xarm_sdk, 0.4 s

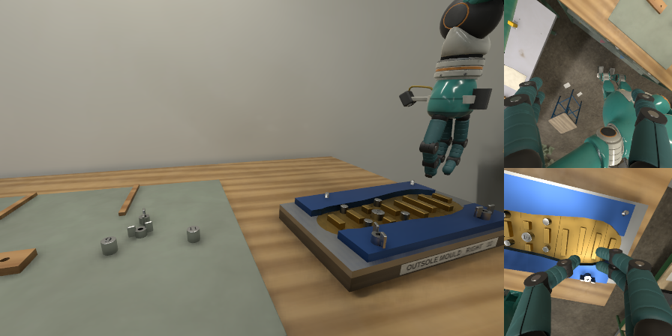R 228 -600 949, 1 -1 -100, -22 -98 1, 22, tips 0 -20 146, 12 19 147, -12 19 146. L 327 330 1317, 0 0 -100, 0 -100 0, 126, tips 0 75 145, 12 -74 147, -12 -74 147. Base. Head -46 16. Camera 173 -67 1067, 67 -69 -28, -72 -70 0
right.set_servo_cartesian([228.1, -599.8, 949.1, 179.3, -0.5, -12.5])
right.set_gripper_position(150)
right.move_thumb(0.0, -20.1, 145.7)
right.move_index(11.5, 19.4, 146.8)
right.move_middle(-11.5, 19.1, 146.3)
left.set_servo_cartesian([326.9, 329.9, 1317.1, 179.8, -0.1, 0.1])
left.set_gripper_position(850)
left.move_thumb(0.0, 75.1, 145.5)
left.move_index(11.5, -74.1, 146.5)
left.move_middle(-11.5, -74.1, 146.5)
base.move(0.0, 0.0, 0.0)
head.move(-45.8, 16.1)

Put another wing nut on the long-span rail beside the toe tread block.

right.set_servo_cartesian([232.5, -594.9, 949.5, 179.3, -0.5, -10.0])
right.set_gripper_position(151)
right.move_thumb(0.0, -20.0, 145.7)
right.move_index(11.5, 19.5, 146.7)
right.move_middle(-11.5, 19.3, 146.2)
left.set_servo_cartesian([326.8, 329.9, 1317.2, 179.8, -0.2, 0.0])
base.move(-0.1, 0.0, 0.0)
